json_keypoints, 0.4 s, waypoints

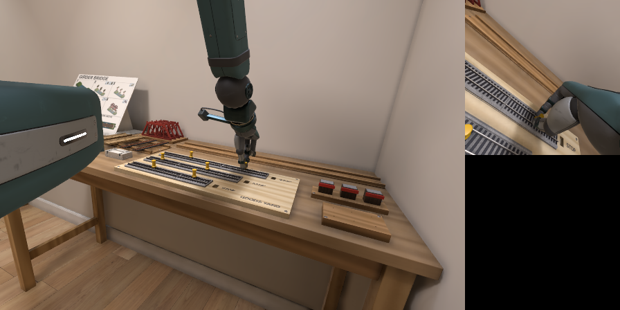R 354 500 35, 3 4 -100, 52 85 6, 0, tips 15 38 124, 16 55 125, 6 45 63. Base. Camera 280 -81 226, 6 96 -27, 100 -4 8
{"arm": {"points": [350.1, 495.2, 155.1, 349.0, 491.9, 34.8, 359.4, 509.0, 35.9], "thumb": [15.3, 37.7, 123.6], "index": [16.1, 55.0, 125.5], "middle": [6.4, 44.6, 63.0]}, "base": [0.0, 0.0, 0.000]}

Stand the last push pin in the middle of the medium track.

{"arm": {"points": [349.4, 495.2, 157.0, 348.3, 491.4, 36.6, 358.7, 508.4, 37.6], "thumb": [16.9, 50.1, 119.6], "index": [17.9, 42.6, 120.6], "middle": [6.3, 44.0, 63.5]}}
